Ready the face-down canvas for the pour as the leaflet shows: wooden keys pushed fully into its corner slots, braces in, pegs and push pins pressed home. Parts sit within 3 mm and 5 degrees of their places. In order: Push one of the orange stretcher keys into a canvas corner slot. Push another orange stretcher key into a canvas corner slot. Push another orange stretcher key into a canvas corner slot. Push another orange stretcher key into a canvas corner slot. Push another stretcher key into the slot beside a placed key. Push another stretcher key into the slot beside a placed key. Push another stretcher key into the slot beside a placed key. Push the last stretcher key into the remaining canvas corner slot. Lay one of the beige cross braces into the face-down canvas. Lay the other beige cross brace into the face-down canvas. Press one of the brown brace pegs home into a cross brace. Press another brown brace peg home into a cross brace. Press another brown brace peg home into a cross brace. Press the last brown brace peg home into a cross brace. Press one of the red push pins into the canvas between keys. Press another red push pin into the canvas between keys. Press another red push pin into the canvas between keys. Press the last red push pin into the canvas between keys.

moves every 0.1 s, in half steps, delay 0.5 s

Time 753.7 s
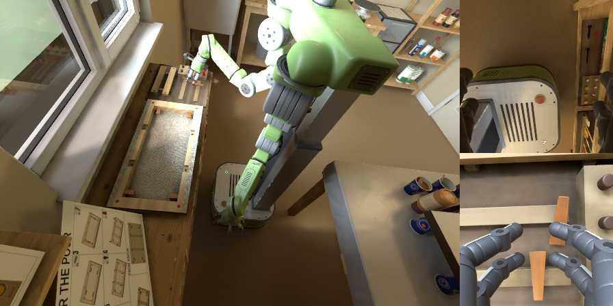C555 R474703517462593501505500600026t518479646i518521647m482522647r482478647e555662468 L542765325500600500401500515126t518574647i518426647m482426647r482574647e573668387

Rt500504500i500495500m500495500r500505500
Ri500495500
Rt500504500i500495500m500495500r500505500
Rt500504500i500494500m500495500r500505500
Rt500504501i500494500m500499500r500501500
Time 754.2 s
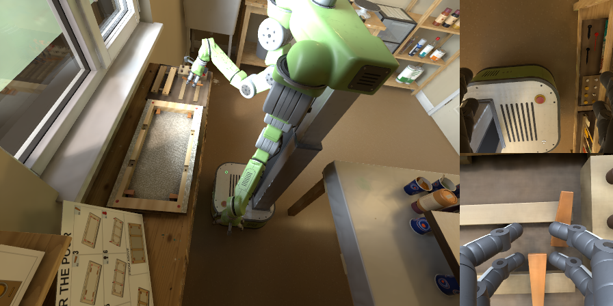C555 R474705517462593502505500600026t518479646i518521647m482522647r482479647e556662468 L542765325500600500401500515126t518574647i518426647m482426647r482574647e573668387

Rt500504500i500494499r500500499
Rt500505500i500494500m500500499r500500499
Rt500506500i500495500
Rt500505500i500495500
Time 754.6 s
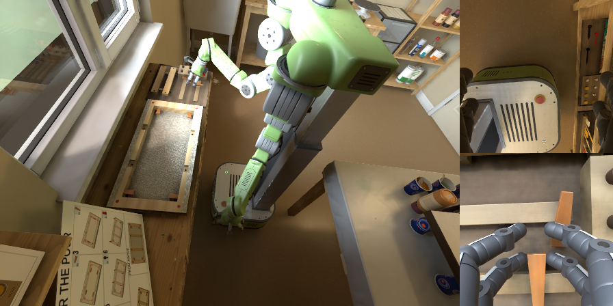C555 R474705517462593502505500600015t518484646i518515647m482517647r482483647e556662468 L542765325500600500401500515126t518574647i518426647m482426647r482574647e573668387

Rt500505500
Rt500502499i500497498m500496499r500503499
Rt500506497i500491496m500489497r500510497
Rt500503498i500494497m500493498r500506498
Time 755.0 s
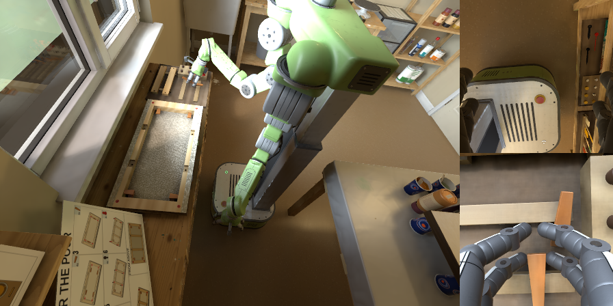C555 R474705517462593502505500600002t518490647i518508647m482518647r482482647e556662468 L542765325500600500401500515126t518574647i518426647m482426647r482574647e573668387

Rt500502499i500496498m500495499r500505499
Ri500496498
Rm500496498
hold
Rr500505498
